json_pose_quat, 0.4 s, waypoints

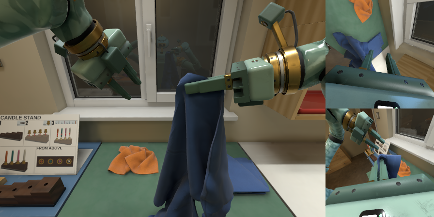R 454 -60 1277, 41 87 -29, 90 -43 1, 3. L 523 79 1257, 52 -37 -77, 59 -48 64, 36. Base. Head 0 24. Camera 181 0 1354, 91 0 -41, 0 -100 0
{"right": {"position": [0.454, -0.060, 1.277], "rotation": [0.318, -0.676, -0.431, -0.506], "gripper": 0.003}, "left": {"position": [0.523, 0.079, 1.257], "rotation": [0.300, 0.846, 0.409, 0.165], "gripper": 0.036}, "base": [0.000, 0.000, 0.000], "head": [0.000, 0.422]}

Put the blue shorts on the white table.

{"right": {"position": [0.455, -0.058, 1.279], "rotation": [0.319, -0.673, -0.430, -0.511], "gripper": 0.000}, "left": {"position": [0.520, 0.082, 1.262], "rotation": [0.295, 0.847, 0.410, 0.167], "gripper": 0.046}}
